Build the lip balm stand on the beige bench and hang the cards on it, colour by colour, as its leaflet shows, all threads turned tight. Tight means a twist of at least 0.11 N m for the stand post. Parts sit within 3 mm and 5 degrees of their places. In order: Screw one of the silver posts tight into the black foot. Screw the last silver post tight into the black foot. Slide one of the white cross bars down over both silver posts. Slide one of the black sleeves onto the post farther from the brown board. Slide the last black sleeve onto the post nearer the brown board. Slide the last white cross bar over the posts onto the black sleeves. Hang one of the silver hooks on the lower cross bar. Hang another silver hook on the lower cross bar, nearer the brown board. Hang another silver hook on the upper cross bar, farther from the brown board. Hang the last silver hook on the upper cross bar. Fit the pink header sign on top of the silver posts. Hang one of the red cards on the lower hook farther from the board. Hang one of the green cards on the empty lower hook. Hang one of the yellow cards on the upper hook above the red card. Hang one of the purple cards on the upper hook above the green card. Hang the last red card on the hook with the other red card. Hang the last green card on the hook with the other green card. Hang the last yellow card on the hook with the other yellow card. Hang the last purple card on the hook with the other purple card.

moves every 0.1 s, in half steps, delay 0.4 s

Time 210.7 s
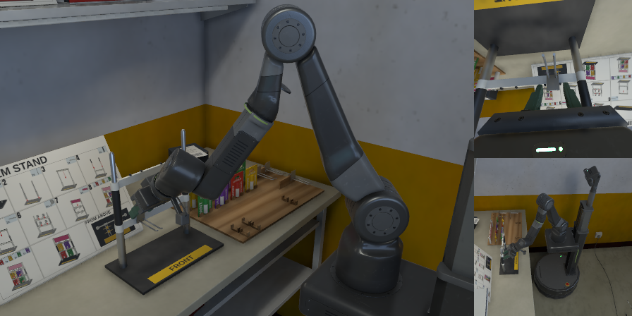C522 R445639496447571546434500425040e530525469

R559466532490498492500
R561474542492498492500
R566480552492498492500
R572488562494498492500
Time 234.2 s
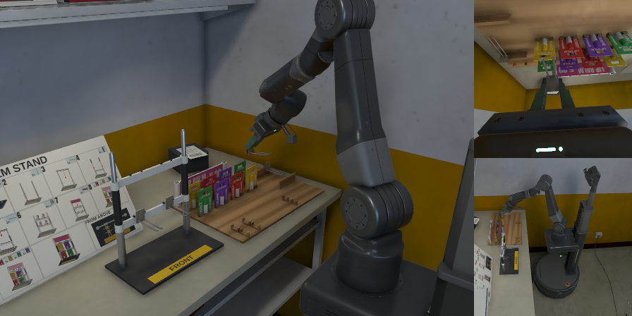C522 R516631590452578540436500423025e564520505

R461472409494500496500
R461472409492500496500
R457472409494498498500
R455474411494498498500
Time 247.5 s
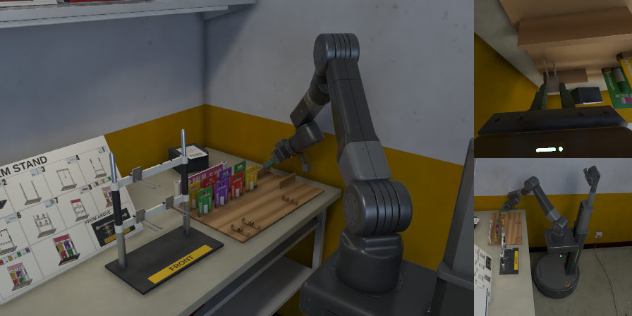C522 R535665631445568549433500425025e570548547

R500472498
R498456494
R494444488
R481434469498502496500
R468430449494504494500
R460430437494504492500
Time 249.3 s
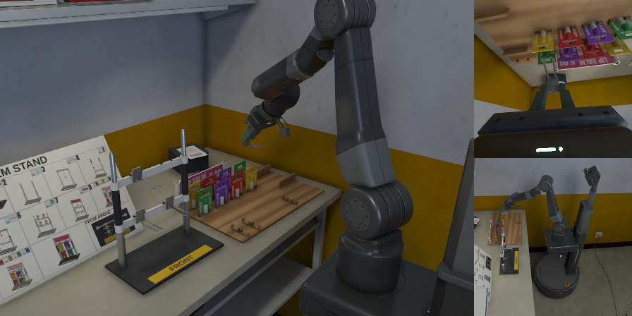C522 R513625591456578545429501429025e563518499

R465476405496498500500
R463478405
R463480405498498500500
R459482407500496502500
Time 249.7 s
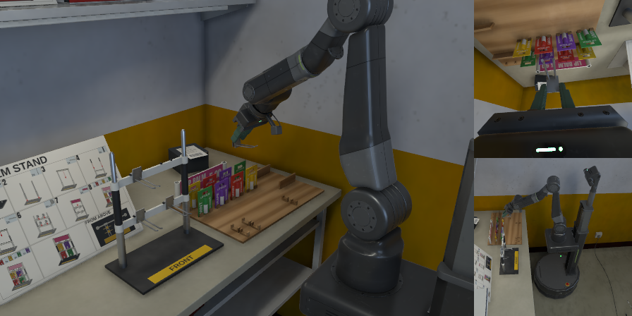C522 R505618571458580543430501429025e568514484

R455482409
R451482410500496504500
R447482414502496504500
R441484418502498506500
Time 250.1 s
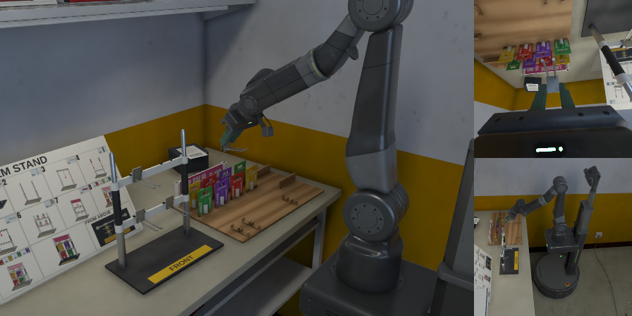C522 R497613550458580542431501428025e574512473

R434486422504498508500
R428488432506498508500
R428490444508498508500
R437492460506498508500
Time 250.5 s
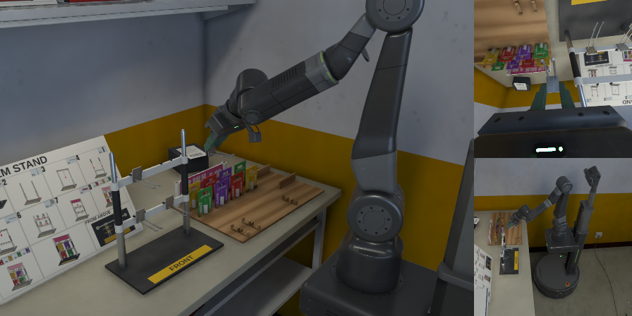C522 R486609530455579542432501426025e579511469

R451496472504498508500
R472498487504498506500
R488498496
R496498500
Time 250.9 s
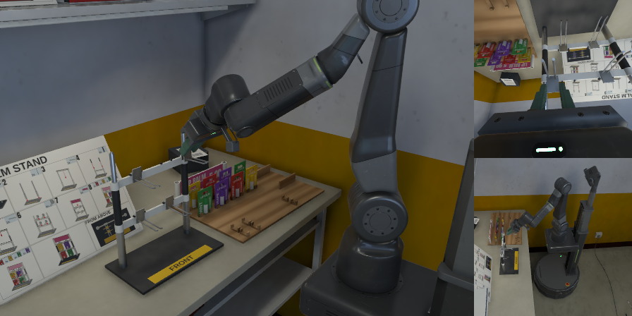C522 R471606515451574546433501426025e573512469

hold
hold
hold
hold
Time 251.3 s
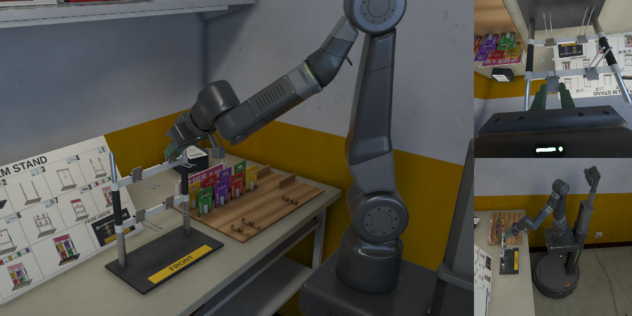C522 R464605511447571547434500425025e569512469

hold
R504500504
hold
hold
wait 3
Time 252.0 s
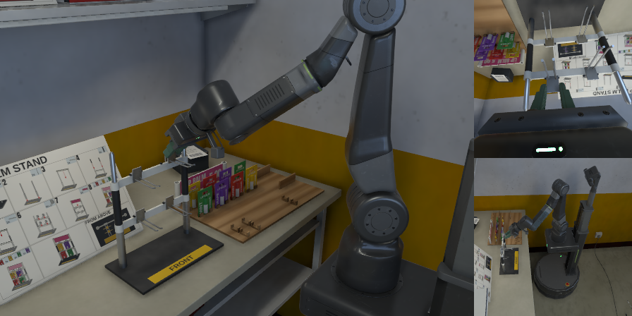C522 R464605511447571547434500425025e568512469

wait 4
R498504502502502502500
R496508506
R492510510
R488508514
R488506512
R492502510
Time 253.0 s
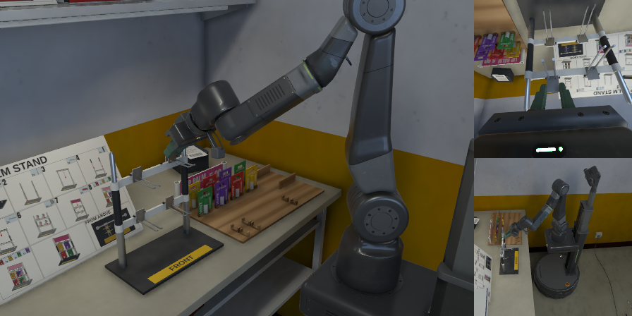C522 R464606511447570547433500425025e568512469

R494500508
R496500506
R498502502
R500502502
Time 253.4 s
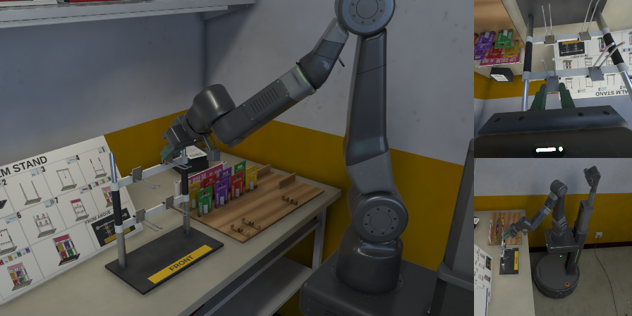C522 R461608514447570548433500426025e564513470

R500506502
R500510500
R500514500
R502514500
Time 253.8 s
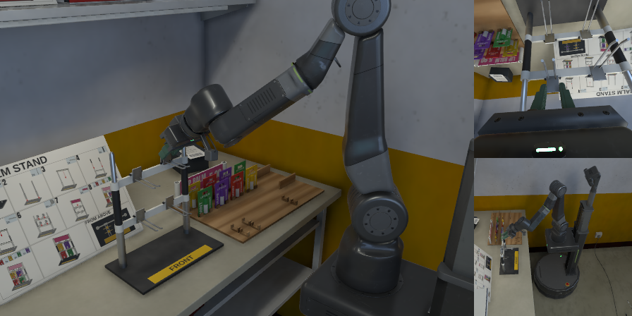C522 R460608515447570548433500426025e562513470

R502512500
R502508500
R502504500
hold
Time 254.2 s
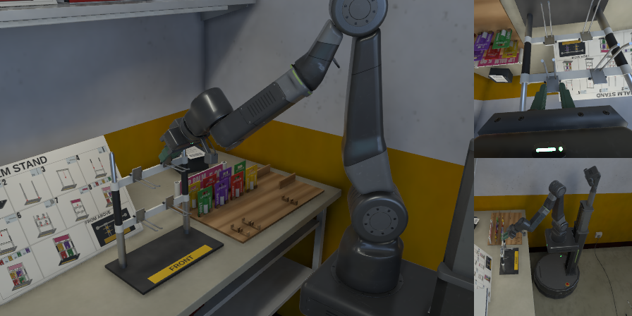C522 R460610514447570548433500426025e561514471

hold
R502502500500500500515
hold
hold
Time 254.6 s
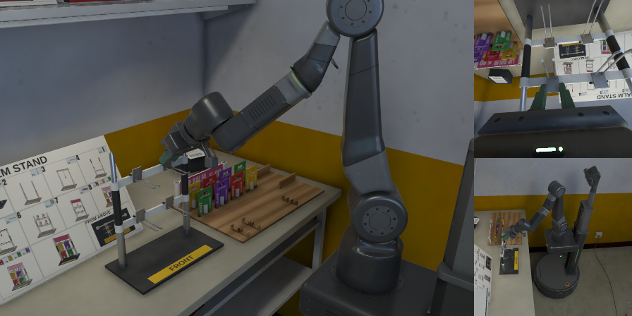C522 R460612514447570548433500426025e560514471

hold
hold
hold
hold
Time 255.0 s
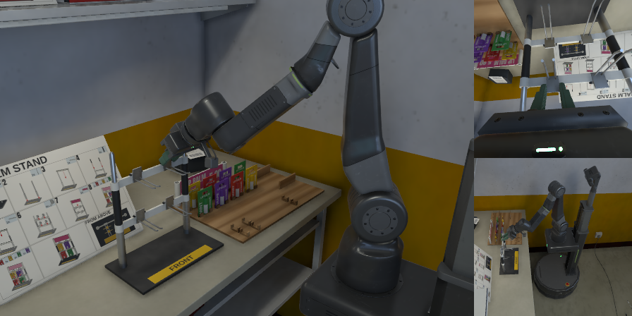C522 R460612514446570548433500426025e560514471

hold
R508490494
R518478487500500500494
R535462479498504502500
R545454477494510502500
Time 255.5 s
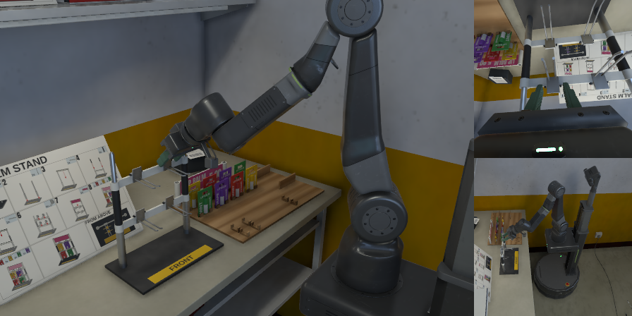C522 R460613514447570548433500425040e560514471

R550464492488520500500
R548478508482528499500
R543488517480532499500
R541494521480532499500
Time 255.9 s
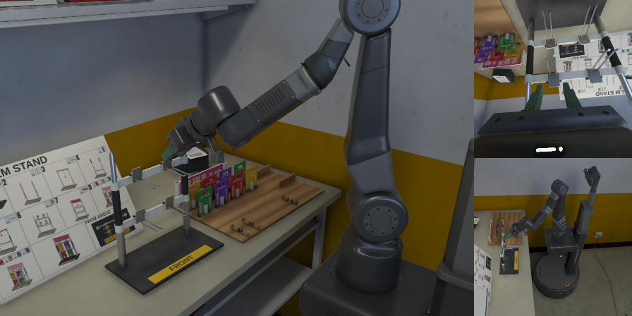C522 R465607511447570548432499427040e566513469

R539498527480532499500
R535502535480532499500
R529506543482532499500
R526514553482532497500
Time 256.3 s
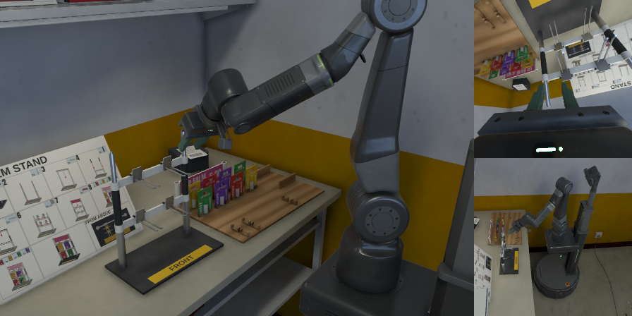C522 R476602513457576548418490443034e577512468

R522520561480532499500
R516526569480532499500
R512530576480532499500
R509536582480532497500
